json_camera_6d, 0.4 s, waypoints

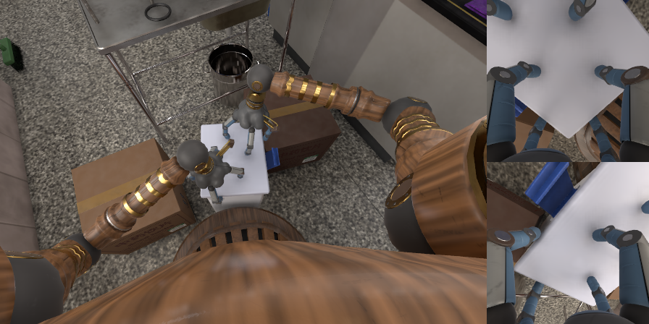R 12 -105 903, -14 52 84, -99 -3 -15, 136, tips 0 -81 179, 75 0 179, 0 75 179, -89 -1 179. L -93 58 833, 13 26 96, 99 -9 -11, 141, tips 0 80 179, 80 0 179, 0 -81 178, -80 1 179. Camera 1233, 0 -40 -92
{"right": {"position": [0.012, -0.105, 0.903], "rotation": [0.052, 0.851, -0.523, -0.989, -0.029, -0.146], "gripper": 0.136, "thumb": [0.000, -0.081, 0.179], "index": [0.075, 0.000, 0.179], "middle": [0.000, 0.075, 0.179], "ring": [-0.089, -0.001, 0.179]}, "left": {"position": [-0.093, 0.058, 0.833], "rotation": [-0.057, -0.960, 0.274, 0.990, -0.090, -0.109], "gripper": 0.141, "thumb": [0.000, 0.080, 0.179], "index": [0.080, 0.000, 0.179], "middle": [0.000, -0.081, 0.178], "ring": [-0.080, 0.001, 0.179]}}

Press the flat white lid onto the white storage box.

{"right": {"position": [0.012, -0.091, 0.923], "rotation": [0.053, 0.850, -0.523, -0.989, -0.029, -0.146], "gripper": 0.135, "thumb": [0.000, -0.079, 0.179], "index": [0.075, 0.000, 0.179], "middle": [0.000, 0.075, 0.179], "ring": [-0.080, 0.001, 0.180]}, "left": {"position": [-0.093, 0.067, 0.856], "rotation": [-0.048, -0.962, 0.267, 0.990, -0.080, -0.113], "gripper": 0.126, "thumb": [0.000, 0.080, 0.179], "index": [0.080, 0.000, 0.179], "middle": [-0.002, -0.068, 0.179], "ring": [-0.068, -0.003, 0.179]}}
